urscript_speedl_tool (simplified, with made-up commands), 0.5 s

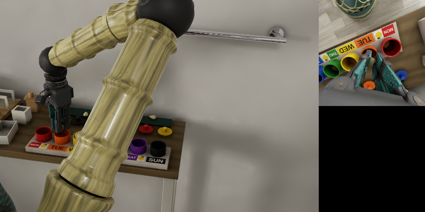R -301 634 976, 0 100 1, -68 -1 73, 15. Camera 714, 2 49 87, 100 -5 0

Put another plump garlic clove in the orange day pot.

speedl(in_tool([0.010, -0.013, 0.015, 0.00, -0.01, -0.04]), a=5)
rq_move(228)
